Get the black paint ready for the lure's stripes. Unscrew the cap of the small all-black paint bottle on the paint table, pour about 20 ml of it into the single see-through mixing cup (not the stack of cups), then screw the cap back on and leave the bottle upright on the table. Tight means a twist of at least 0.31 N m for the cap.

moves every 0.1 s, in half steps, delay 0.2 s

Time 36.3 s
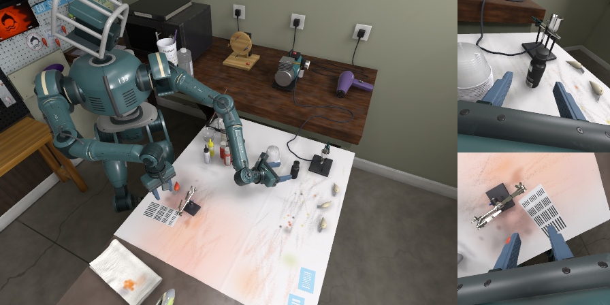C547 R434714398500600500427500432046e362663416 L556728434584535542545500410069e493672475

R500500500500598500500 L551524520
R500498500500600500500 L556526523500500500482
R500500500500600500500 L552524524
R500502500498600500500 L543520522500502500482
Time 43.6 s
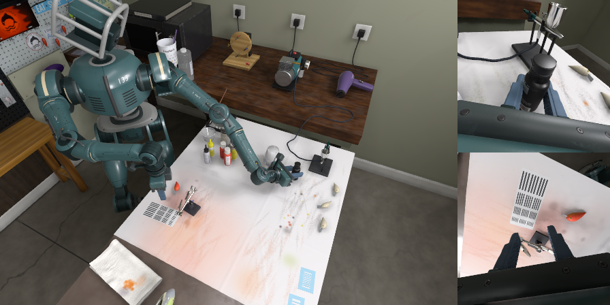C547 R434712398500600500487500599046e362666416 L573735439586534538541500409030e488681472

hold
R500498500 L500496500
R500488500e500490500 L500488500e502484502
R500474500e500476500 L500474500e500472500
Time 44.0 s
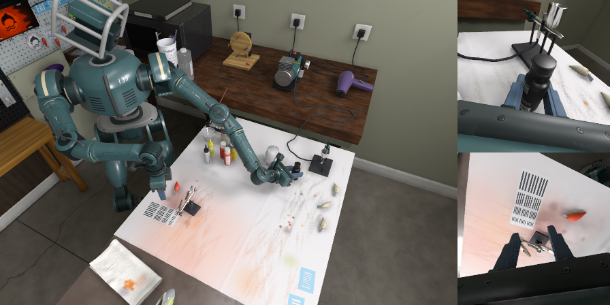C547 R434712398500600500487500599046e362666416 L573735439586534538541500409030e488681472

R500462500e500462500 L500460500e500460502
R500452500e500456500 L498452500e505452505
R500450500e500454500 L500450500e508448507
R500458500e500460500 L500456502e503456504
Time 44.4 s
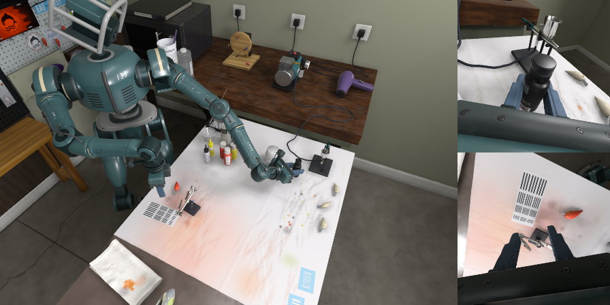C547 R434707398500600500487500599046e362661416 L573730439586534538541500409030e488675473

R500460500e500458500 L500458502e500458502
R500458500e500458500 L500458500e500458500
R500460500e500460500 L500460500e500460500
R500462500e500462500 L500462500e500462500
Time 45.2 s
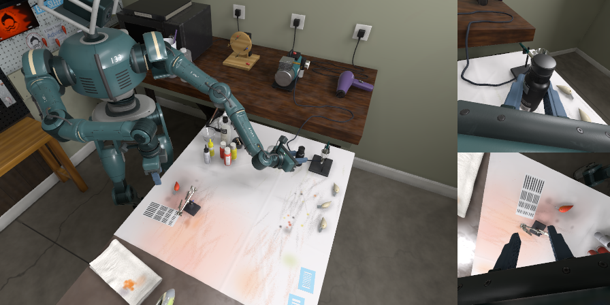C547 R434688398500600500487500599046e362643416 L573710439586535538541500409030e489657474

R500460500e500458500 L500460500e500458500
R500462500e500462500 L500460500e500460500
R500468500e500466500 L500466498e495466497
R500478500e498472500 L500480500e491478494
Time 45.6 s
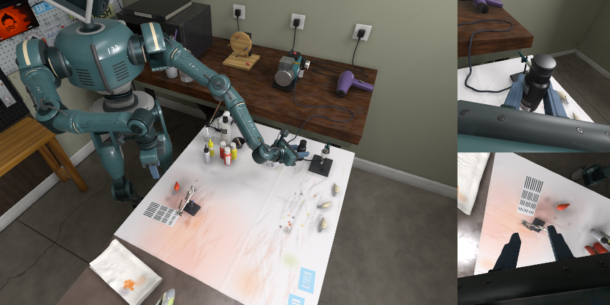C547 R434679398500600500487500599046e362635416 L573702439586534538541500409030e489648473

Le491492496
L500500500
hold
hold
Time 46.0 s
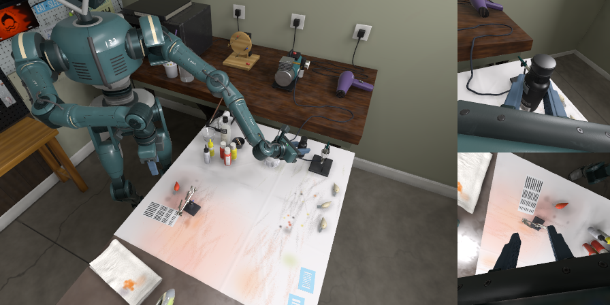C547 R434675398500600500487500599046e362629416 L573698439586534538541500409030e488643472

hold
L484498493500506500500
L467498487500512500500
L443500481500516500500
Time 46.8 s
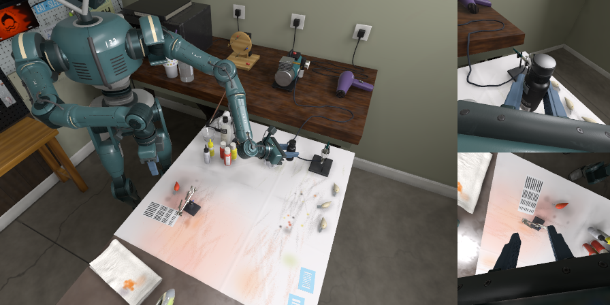C547 R434675398500600500487500599046e362629416 L562698435590535527529500404030e495637480

L403504465502528500500e502488500
L400504464500528500500e499488494
L400504464500530500500e496496491
L401504466500528500500e490504484
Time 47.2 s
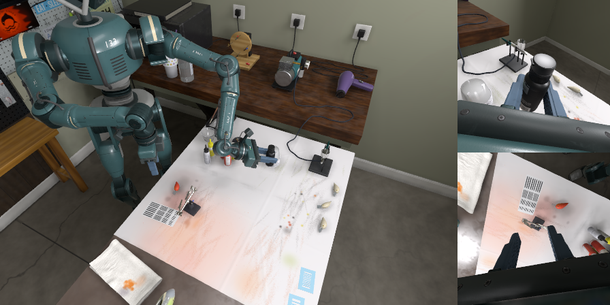C547 R434675398500600500487500599046e362629416 L539699427594534506506500400030e497634483

L401504466500528500500e487504478
L399504466500528500500e484504475
L399504466500530500500e482506471
L399506466500530500500
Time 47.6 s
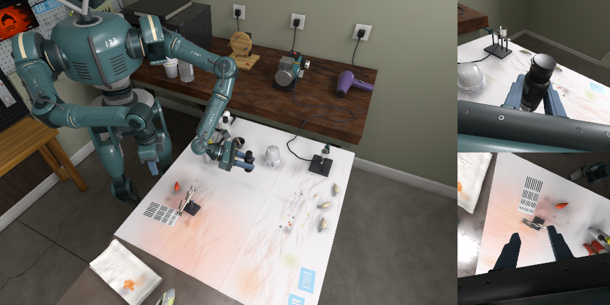C547 R435675398500600500487500599046e362629416 L520700421593534488487500401030e495634479

L399506466500528500500
L399504466500528500500
L397504466500528500500
L399504468500528500500e467508462
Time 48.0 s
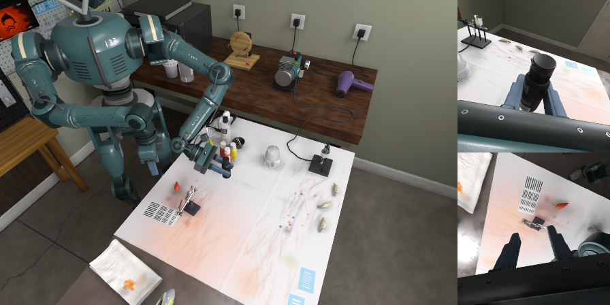C547 R434675398500600500487500599046e362629416 L498701414588534468466500406030e491636473

L397504466500530500500e463506459
R498504500 L397504466500530498500
R498510502 L397504468500528498500
R498520502 L397504468500528500500
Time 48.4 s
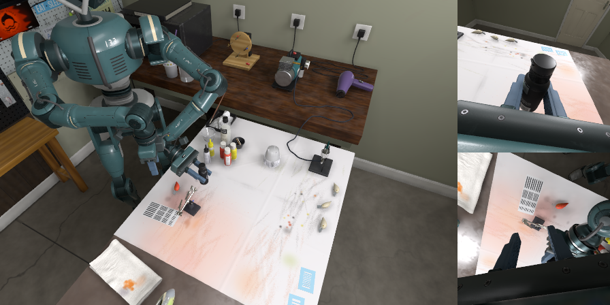C547 R434675398500600500487500599046e362629416 L473702406578534448445500417030e484638465

R500526502 L397504466500530502500
R498532500 L400504470500528500500e454502465
R500530500 L408502472500526500500
R500524500 L428502478500520500500
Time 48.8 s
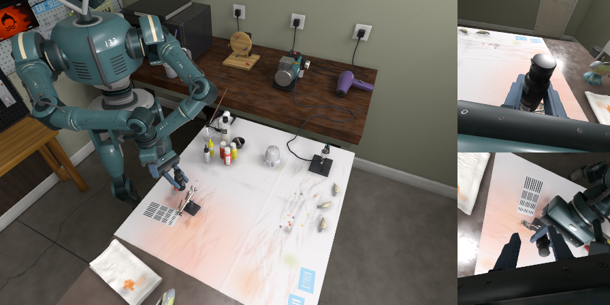C547 R434680398500600500487500599046e361631416 L451703399565534432428500430030e474641457

R500516502 L452502486500514500500
L476502493
hold
hold
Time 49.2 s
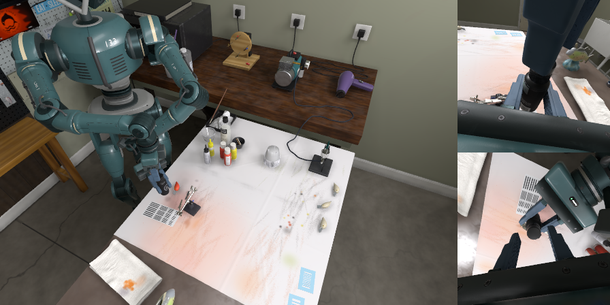C547 R434684399500600500487500599046e361633417 L437703395556534424420500440030e466642452

hold
hold
R500508500500506500500 L500498500
R500516500500510500491
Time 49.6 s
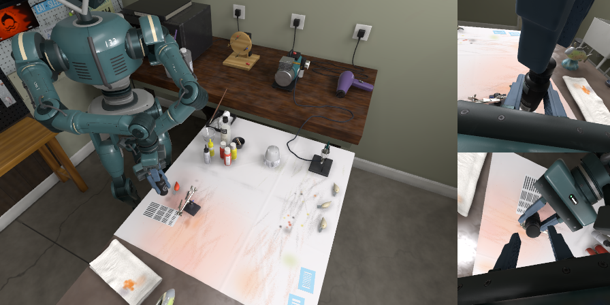C547 R434684399500600500487500599046e361634417 L437703395556534424420500440030e466642452

R502526500500510500500
R502530500500508500489
R500526500500506500500
R500516500500504500500
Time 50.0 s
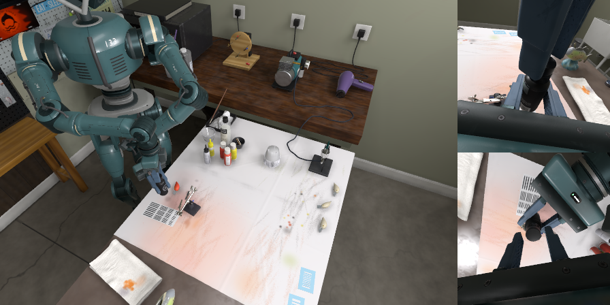C547 R434688398500600500493500600035e361635417 L437703395556534424420500440030e466642452

hold
hold
R500500502500500500486
hold
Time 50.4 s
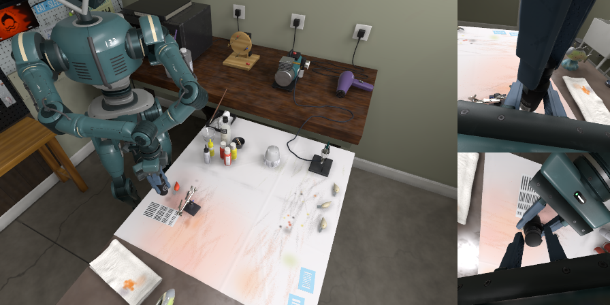C547 R434691398500600500496500600034e362637418 L437703395556534424420500440030e466642452

hold
R500500502500500500493
hold
hold
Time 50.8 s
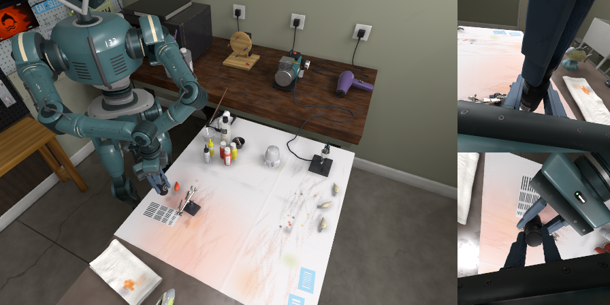C547 R434691398500600500496500600025e362637418 L437703395556534424420500440030e466642452

R500500500500480500500
R500500500502458500500
R498500500502428500500 L500500498502504500500
R498500502500404500500 L498500498500508500500
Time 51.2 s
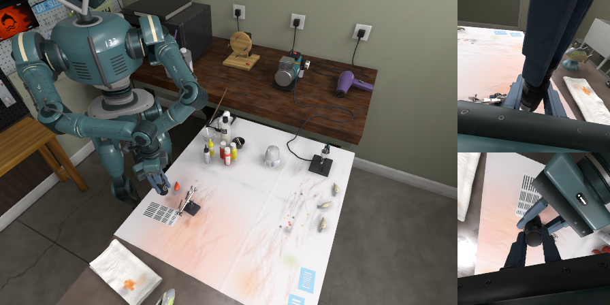C547 R434691398500600499488501599025e362637418 L437703395557533425421500439030e466642452

R500500502500392500500 L498500498500512500500
R500500502500392500500 L500500498500512502500
R500500502502396502500 L499500496500512502500
R500500502502396502500 L497500496500514500500
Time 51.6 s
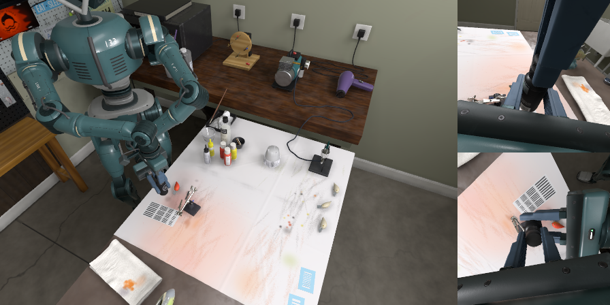C547 R434691398500600499428501569025e361635417 L437703395553534422418500443030e467641452

R500500502502394500500 L499500496498516500500
R500500502502394500500 L499500496498516500500e519498512
R498500502502396502500 L499500496498516500500e524502517
R498500502504396501500 L499500496498518500500e525504519
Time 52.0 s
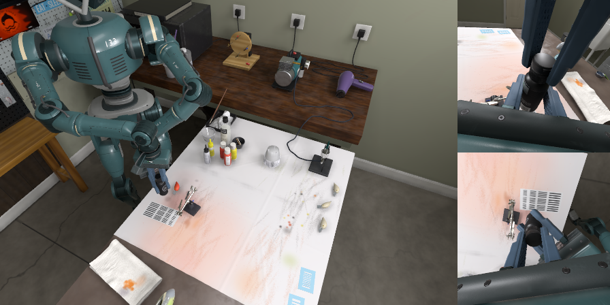C547 R434691398500600498400500499025e361634417 L436704395545534417412500452030e469639453

R498500502504394501500 L499500496500518500500e527506523
R498500502502394502500 L499500496500518500500e530504524
R499500504502396502500 L499500496498520500500
R499500504503396504500 L499500496498520500500e528502525
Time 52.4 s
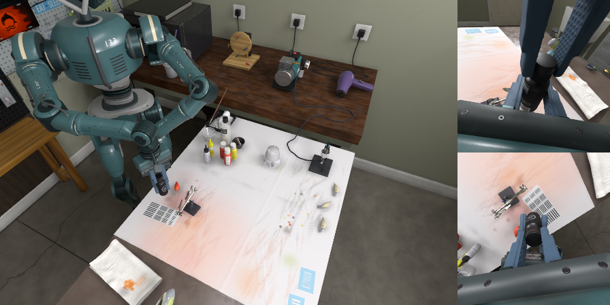C547 R434691398501600499422500437025e361633417 L436704394535535413407500462030e475640457

R498500502503394504500 L499500496498520500500e529510531
R499500504503394504500 L499500496498520498500
R498500502503396504500 L499498496498520498500e524502526
R496500503505396503500 L499498496500520498500e527504531
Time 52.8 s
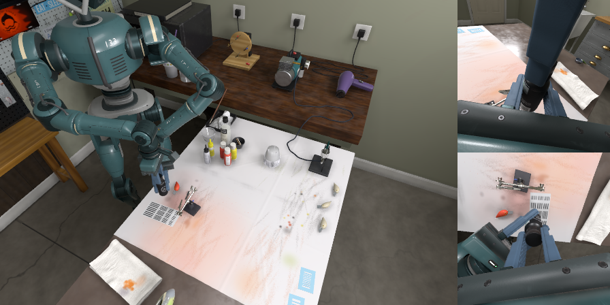C547 R435691398501600498498498400025e361632416 L435704394520535408402500478030e481640462

R496502503505394503500 L500500498500520498500
R496502503503394504500 L500500498498520498500
R496502503501396504500 L499498496498518498500
R496500503503396504500 L499498496498518498500e517498521
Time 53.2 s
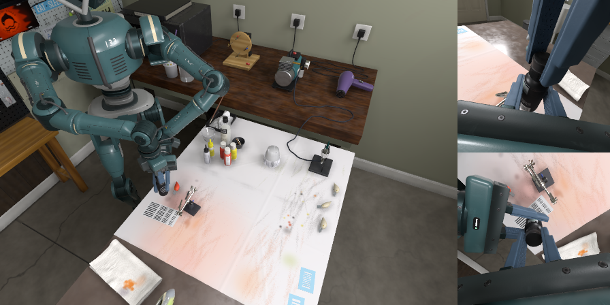C547 R435691398501600499569498427025e361631416 L434704394506535406400500493030e486640468

R498500502503394504500 L501498496498518498500
R498502502503394504500 L502500498500518498500e517500523
R498502502503396504500 L502500498500516498500
R496502503501396504500 L500500498500514500500
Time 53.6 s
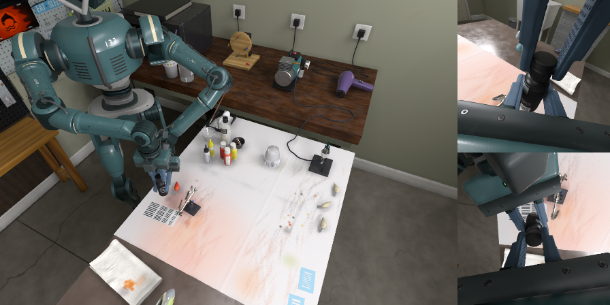C547 R435691398501600499600499496025e361630416 L433704394493534406400500507030e489639472

R496500503500396502500 L499502496498514500500
R496500503502398502500 L502504498500512498500
R498500502503410504500 L502506498502510498500
R498500502500428502500 L502506498500508500500
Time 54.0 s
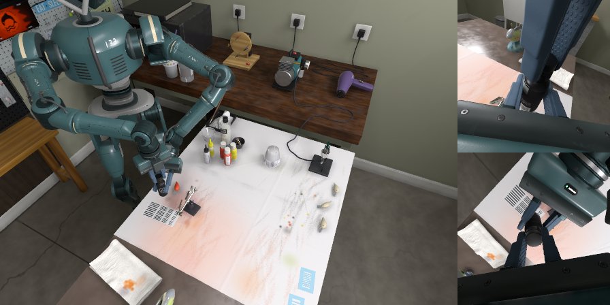C547 R434691398501600499575500566025e361630416 L432705394483534407402500518030e492639475

R498500502500460502500 L502504498500506502500
R498498502502486502500
hold
R500500502500500500500
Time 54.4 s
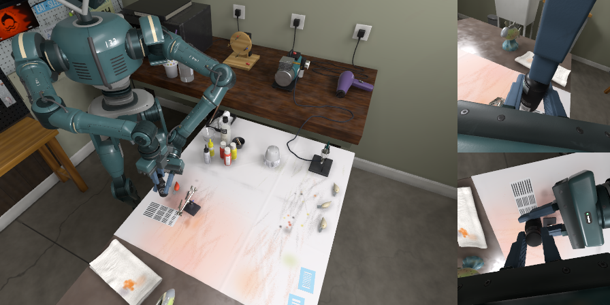C547 R434691398501600499542501591025e361629416 L432706394478534409403500524030e492638476

hold
L504500497
R498496502 L504500499500498500500
R498482502 L505502505502496500500
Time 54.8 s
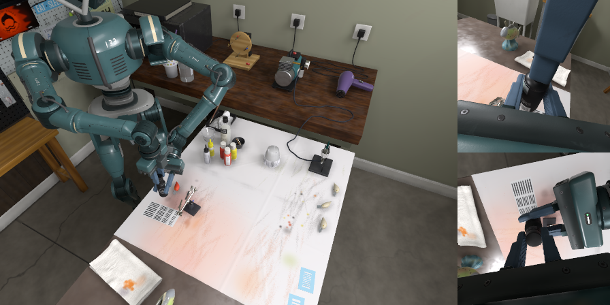C547 R435691398500600499540501592025e362629416 L432706394478534409403500524030e492638476

R498466500 L508504511506492501500
R496456499 L510504520508488500500e506500511
R494456501 L512504530510484500500e508508519
R490470502 L515508542515478501500
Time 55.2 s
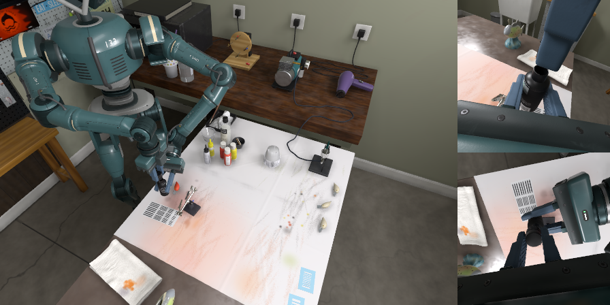C547 R434687399500600499540500592025e361627416 L433706396481537409402499520030e493638477

R490484502 L519510549518474500500
L521512553520472500500
R498498500 L522514555520470500500
L524514558520470500500
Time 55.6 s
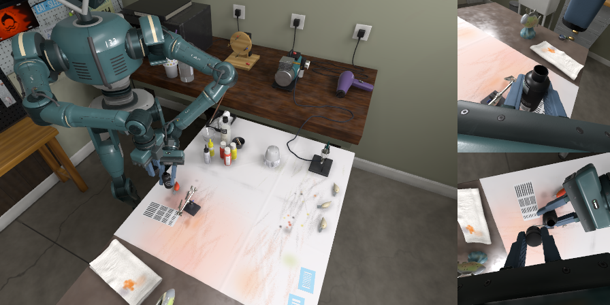C547 R432681399500600499541500591025e359624414 L437707405496547412400498503030e494638480

L524514558520470500500
L524514558520470500500
L523514561522470499500
L523514561522470499500
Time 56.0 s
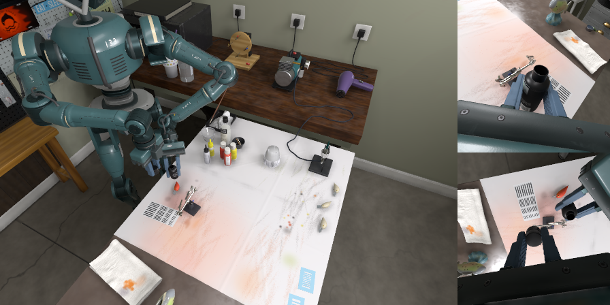C547 R432681399500600500541500591025e359624414 L441710416513558419401499484030e495639482

L525514560520470500500
L525514560520470500500
L523516563520470500500e498506500
L521516563520470500500
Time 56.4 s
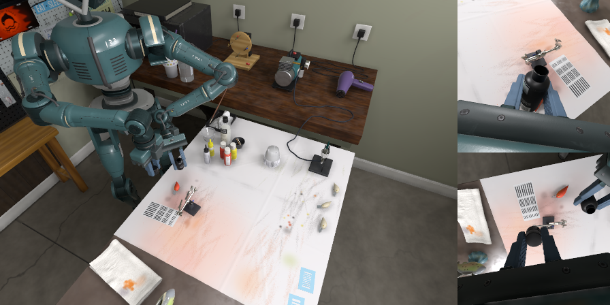C547 R432681399500600500541500591025e359624414 L447713429529569434407504463030e495641483

L521514563520470500500
L522514567522470499500
L522514567522470499500
L521512569520470500500
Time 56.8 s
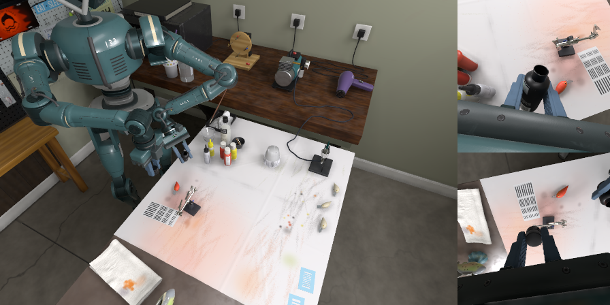C547 R432681399500600500541500591025e359624414 L452716444543579456419512442030e495642484

L519512572520468500500
L519512572520470500500e504500509
L519512572522470499500e504498509
L518510574520470500500e506500517
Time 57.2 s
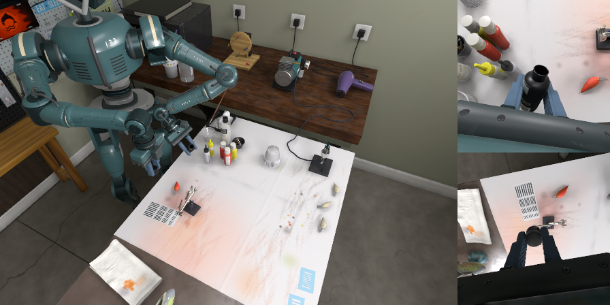C547 R432681399500600500541500591025e359624414 L456719457550583477432521430030e496645488

L516510578520470500500
L515510581520470500500
L513510581523470501500
L513508581522470499500
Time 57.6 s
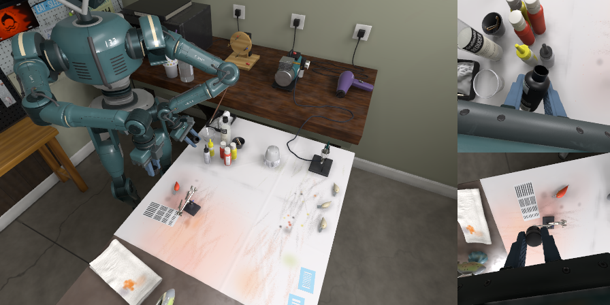C547 R432681399500600499541500591025e359624414 L460721473553585501449533420030e498645491

L511506583520470500500
L510506588520470500500
L509504590520470500500
L507504593522470499500
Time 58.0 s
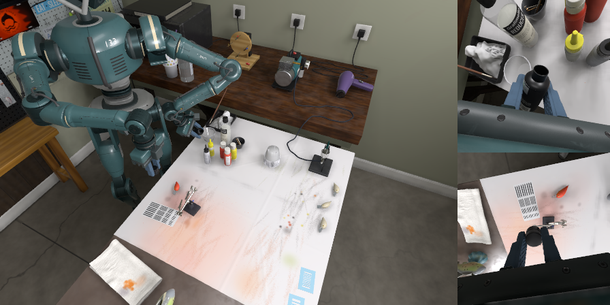C547 R432681399500600500541500591025e359624414 L463723493549582529469547417030e500645499

L506502587521472504500
L501502555521482512500
L496500521519494521500
L494500501514500519500
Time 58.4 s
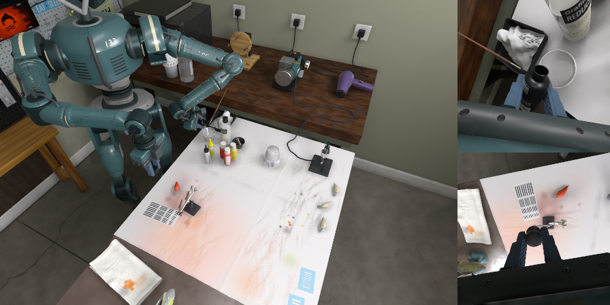C547 R432681399500600500541500591025e359624414 L464723512539577551486560421030e502644509

L498500498509500514500
L498500500
hold
hold
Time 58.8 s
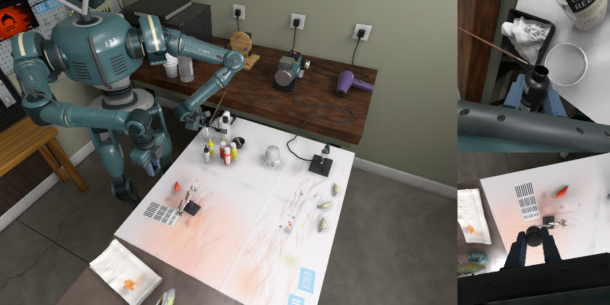C547 R432681399500600499541500591025e359624414 L463724513529576558479565427030e503641512

hold
hold
hold
hold
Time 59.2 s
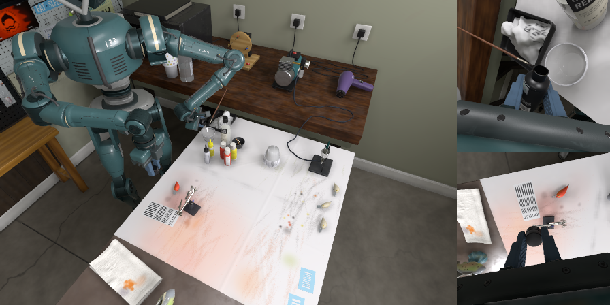C547 R432681399500600499541500591025e359624414 L463723513529576558479564427030e503641512

hold
L493510508509500512500
L487518515518500525500
L490516512521500532500
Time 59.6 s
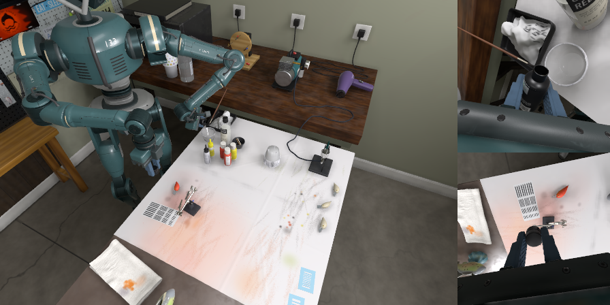C547 R432681399500600499541500591025e359624414 L463723513529576558479564427030e503641512

L495508505521500532500
L496504501519500531500
L496502501518500529500
L498502500512500518500
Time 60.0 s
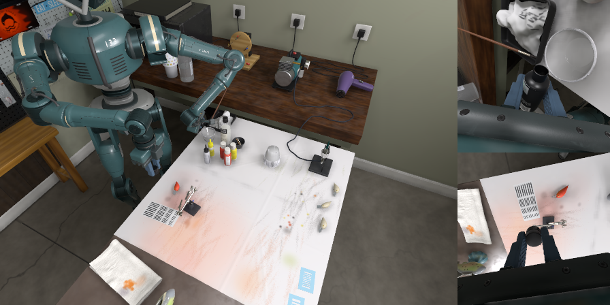C547 R432681399500600499541500591025e359624414 L461727515512570570463569438030e503641512

L500500500
L500500500500500502500
Le503492493
hold
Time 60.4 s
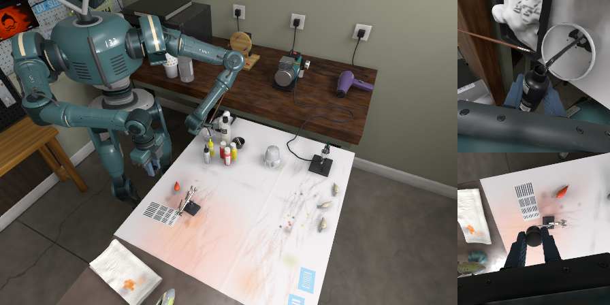C547 R432681399500600499541500591025e359624414 L461727515504566575455568442030e502642511

hold
hold
hold
hold
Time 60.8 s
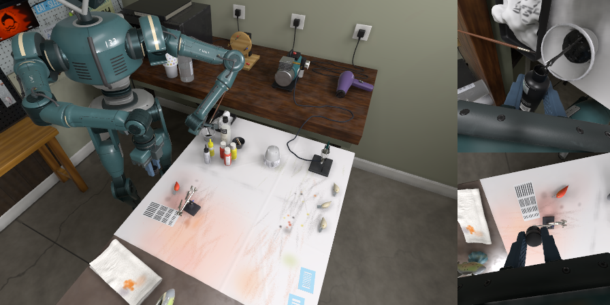C547 R432681399500600500541500591025e359624414 L461727515504566575455568442030e503641510

hold
hold
hold
L502498500491500486500
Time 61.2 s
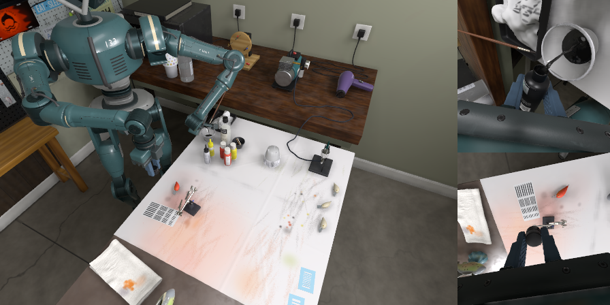C547 R432681399500600499541500591025e359624414 L461727515504566575455568442030e503641510

L502496500482500473500
L502496500479500468500
L504496499479500468500
L504498497479500468500
